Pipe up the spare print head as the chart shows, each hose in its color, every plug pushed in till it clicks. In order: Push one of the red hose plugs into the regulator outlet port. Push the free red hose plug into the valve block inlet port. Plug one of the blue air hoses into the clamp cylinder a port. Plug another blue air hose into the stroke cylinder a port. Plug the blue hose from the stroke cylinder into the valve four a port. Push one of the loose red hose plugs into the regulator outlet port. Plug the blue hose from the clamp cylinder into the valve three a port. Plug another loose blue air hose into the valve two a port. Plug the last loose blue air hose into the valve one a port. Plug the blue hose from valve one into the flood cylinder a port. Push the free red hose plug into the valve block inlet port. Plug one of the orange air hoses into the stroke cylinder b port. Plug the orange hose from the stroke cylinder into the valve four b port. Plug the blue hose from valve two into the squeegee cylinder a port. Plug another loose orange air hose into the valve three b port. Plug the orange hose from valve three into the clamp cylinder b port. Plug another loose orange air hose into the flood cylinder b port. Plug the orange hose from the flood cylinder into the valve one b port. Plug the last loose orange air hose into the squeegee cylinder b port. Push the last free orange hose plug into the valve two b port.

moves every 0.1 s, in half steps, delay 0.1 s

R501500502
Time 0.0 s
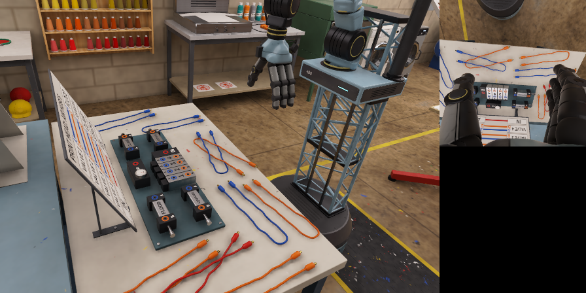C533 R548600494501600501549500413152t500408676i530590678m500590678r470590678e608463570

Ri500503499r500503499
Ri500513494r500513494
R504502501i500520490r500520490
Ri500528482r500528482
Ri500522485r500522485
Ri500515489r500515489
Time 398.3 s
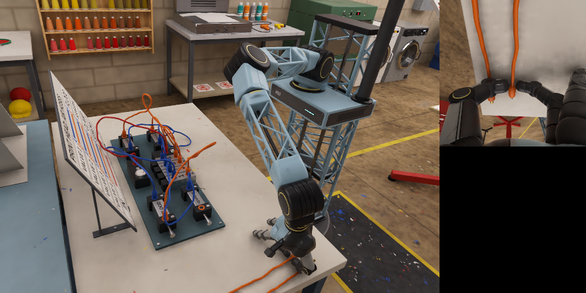C533 R566686393516597516444496583007t500483658i530620661m500514660r470624657e529577487

Rt500504500m500495500
Rt500504500m500495500
Rt500503498i500504496m500495497r500499501
Rt500508496i500501499m500488493r500493506
Rt500512493i500497502m500481488
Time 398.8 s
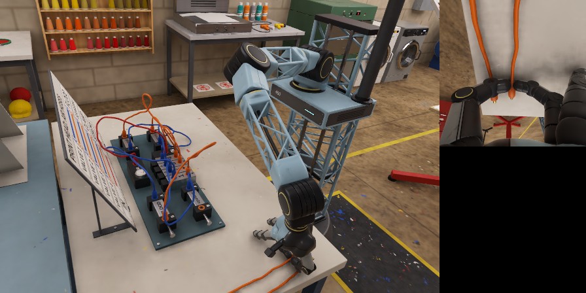C533 R566686393516597516444496583002t500485658i530620662m500510660r470624657e529577487

R501500502t500512493i500494505m500481488r500492506
R501484502i500493506m500483489r500492506
R501468502t500509495m500487492r500492506
R501458502t500507497m500490495r500492505
R502460501t500504498m500494497r500492505
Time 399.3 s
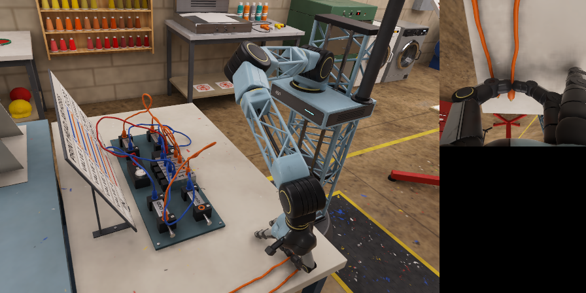C533 R566682393516597516444495583000t500487658i530611668m500508660r470612667e529574488

R504478501t500503499m500495498r500495503
Ri500501499
R501500502i500502498r500501499
Rt500504498i500501499r500502499
Ri500499500
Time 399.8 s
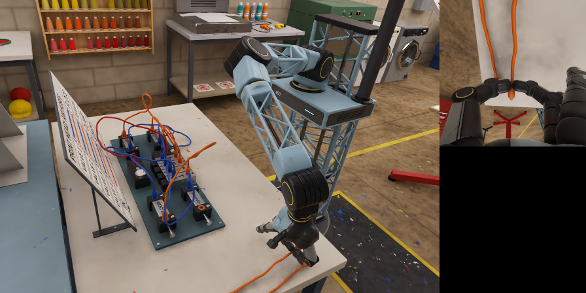C533 R566678393516597516444495583000t500486659i530612667m500509661r470607670e530573488

Ri500497502r500502499
R499494504
R489470507500502500500
R476442516501506504500
R457420524501514511500
R441418534503518518500
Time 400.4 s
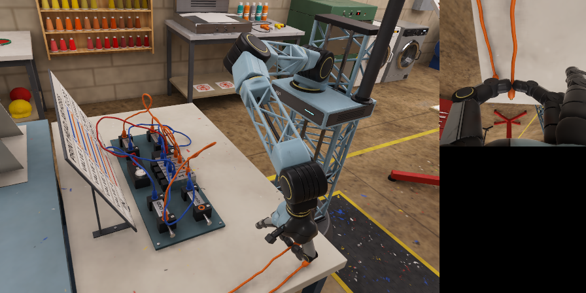C533 R563671395514598516446494584000t500486659i530609669m500509661r470609669e528565492

R427426540502522528500i500501499r500501499
R420438544500524540500i500502499r500502499
R416448548499526552500i500503498r500503498
R416454548496526561500i500503498r500503498
R416460548494524569500i500502498m500494496r500502498
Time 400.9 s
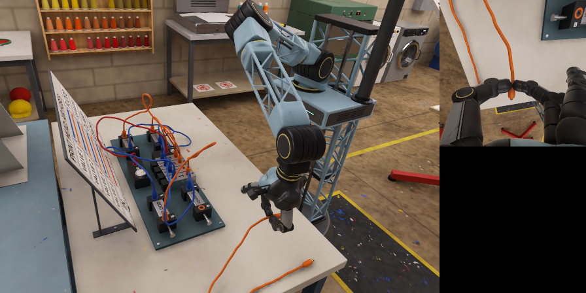C533 R543655405487598516469481593000t500486659i530611667m500509661r470611667e532542501

R420462544489520576500t500505497m500493496
R422464543484518579500m500492495
R424464542482514578500t500506497i500499501m500491495r500499501
R424464544480510580500t500506496i500498502r500498502
R422466543480506580500t500507496i500497502m500490494r500497502e547496468
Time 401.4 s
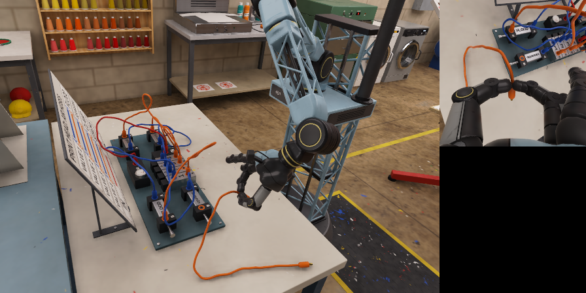C533 R521645417433574512498482598000t500486659i530613666m500509661r470612666e548525500

R417472546479502577500i500496502m500489494r500497502
R415484547479500569500t500508495i500497502m500489493r500497502
R426516542484498554500i500497502m500488493r500497502
R447548530489498536500i500497502r500497502
R470574516496500520500t500505497i500498501m500492496
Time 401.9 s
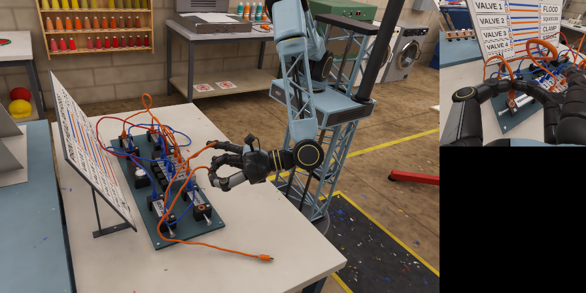C533 R501641427405530505504499600000t500486658i530608669m500508660r470608669e552530493

R490580505t500504498i500502499m500495497r500502499
R502576501i500505497r500505497
R504562501
R503536503i500502499r500502499
Rr500499500
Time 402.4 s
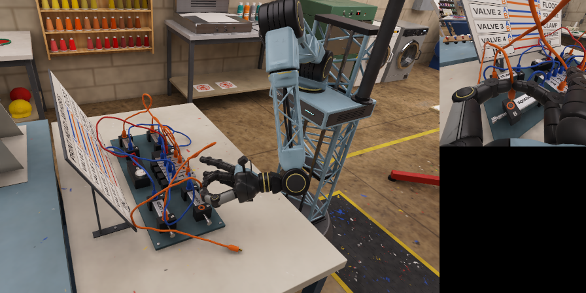C533 R498659429403524505505500600000t500486659i530611668m500509660r470611668e550543485

Ri500499501
Ri500499500
hold
hold
R496508501i500499500r500500501
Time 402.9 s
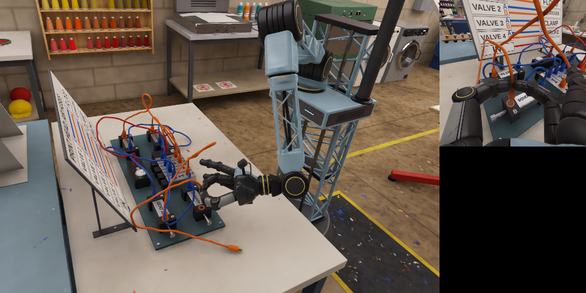C533 R498659429403525505505500600000t500486659i530610668m500509660r470610668e550543485

R490516497
R490522497
R496520499r500499500
R501518502r500501499
R501516502r500501499
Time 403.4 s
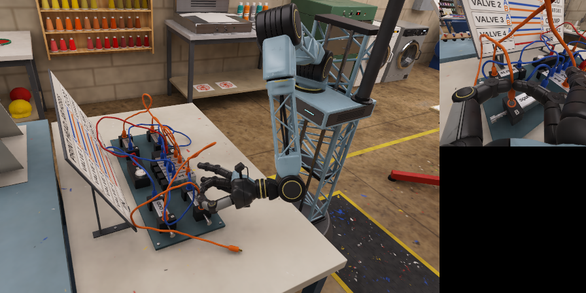C533 R496663428403525505505500600000t500486659i530609668m500509660r470609669e549547484

R501514502r500500499
R502514501r500499500
R510510501
R516510503i500501500r500501500
R516512503500498500500i500502499r500502499
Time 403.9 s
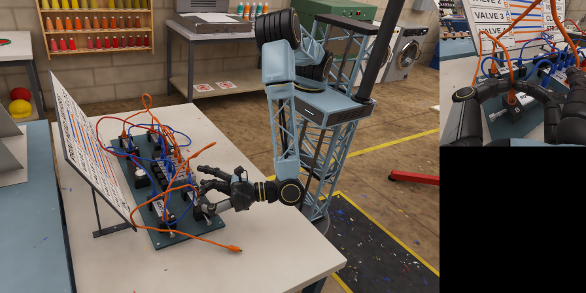C533 R497665428403524505505500600000t500486659i530609668m500509660r470609668e549549483

R508512500t500505497m500492496
R504510501
Rt500506496m500491495
Ri500500501m500490495r500499501
Rt500507496i500499501
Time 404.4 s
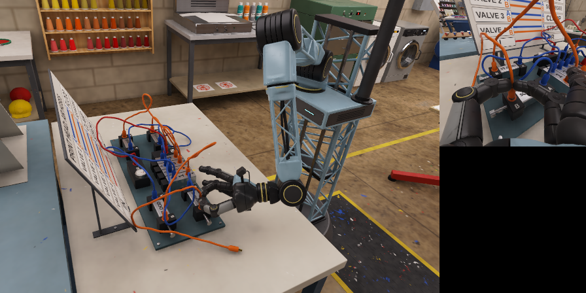C533 R498666428403524504504500600000t500486659i530611667m500510661r470611667e549549482

Ri500498501m500489494r500498501
R504510501t500508495i500499500m500488493r500499500
R504512501m500487493r500501499
R504516501i500502499
R506520502t500509494m500486492
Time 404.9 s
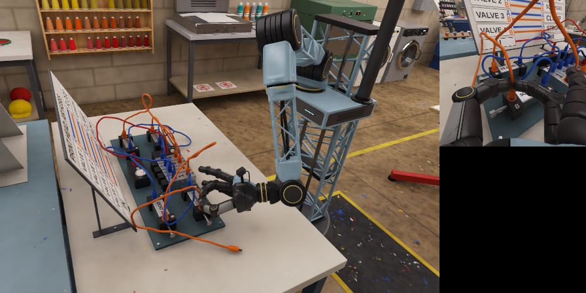C533 R498666428403524504504500600000t500486659i530610668m500510661r470610668e549549482

R506524502m500485491
R506526502
R504526501t500510493i500499500m500484490
R502520501
Rt500510494i500499501m500483490r500499501
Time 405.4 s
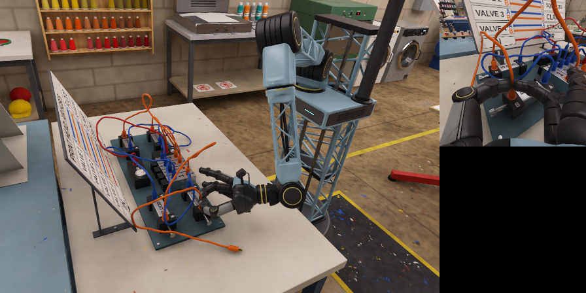C533 R498667428403523504504501600000t500486658i530610668m500509660r470611667e549551482

R502520501501500498500
Rt500511493i500499501m500482489r500498501
hold
Rt500512493i500498501m500481488r500498501
hold
Rt500513492i500498501m500479487r500499501
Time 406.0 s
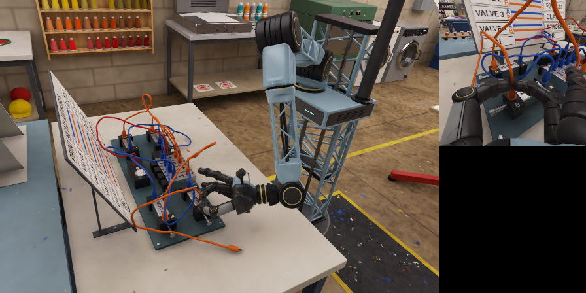C533 R498667428403524504504501600000t500486658i530609669m500509660r470608669e549551482

R502518501r500499501
R502510501500500500500t500507494i500503498m500487491r500503498
R502502501t500496498i500512492m500502497r500511492
Rt500488501i500515489m500513500r500516488
R506500502t500487502i500514489m500515501r500514489
